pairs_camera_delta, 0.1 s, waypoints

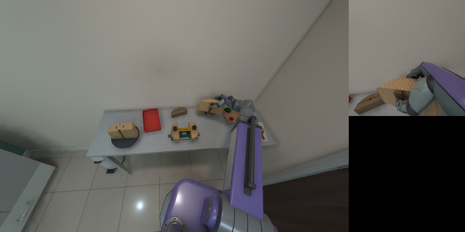R 265 -91 811, -72 25 65, 27 -76 59, 48, tips 16 14 122, 21 77 123, 4 78 123, -12 77 120, -27 72 107. Base. Camera 789, 0 -61 -79

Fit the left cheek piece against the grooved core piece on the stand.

position x=-58 y=-32 z=-27 rotation rx=+0.4 ry=+0.3 rz=+1.4 grip=-14 thumb thumb_x=+1 thumb_y=+29 thumb_z=-8 index index_x=+0 index_y=-19 index_z=-3 middle middle_x=+0 middle_y=-11 middle_z=-2 ring ring_x=+0 ring_y=-4 ring_z=-1 little little_x=+0 little_y=-1 little_z=+0 | base forward=+0 left=+0 turn_left=+0.0
